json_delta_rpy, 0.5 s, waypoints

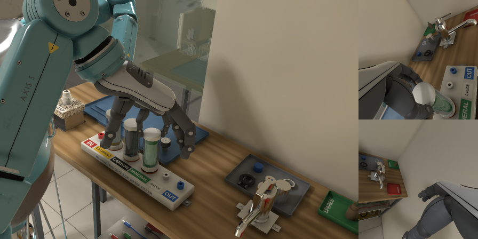R 418 -302 466, 0 0 -100, 100 -1 0, 96, tips 15 -12 123, 21 106 124, 4 106 125. L 429 145 175, 0 0 -100, -97 -24 0, 49, tips 16 -15 124, 25 -78 125, 6 -78 125. Base. Camera 425 -706 771, 8 84 -53, 99 -3 10

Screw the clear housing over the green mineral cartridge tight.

{"right": {"position": {"x": -0.2, "y": 0.0, "z": -0.3}, "rotation": {"roll": 0.3, "pitch": -0.4, "yaw": 0.5}}, "left": {"position": {"x": 0.1, "y": 0.3, "z": 1.0}, "rotation": {"roll": -0.2, "pitch": -0.4, "yaw": -52.2}, "grip": 0.36, "thumb": {"thumb_x": -0.5, "thumb_y": -10.0, "thumb_z": -0.9}, "index": {"index_x": -1.5, "index_y": 6.3, "index_z": 0.2}, "middle": {"middle_x": 1.0, "middle_y": 6.3, "middle_z": -0.5}}, "base": {"forward": 0.2, "left": -0.4, "turn_left": 0.0}}
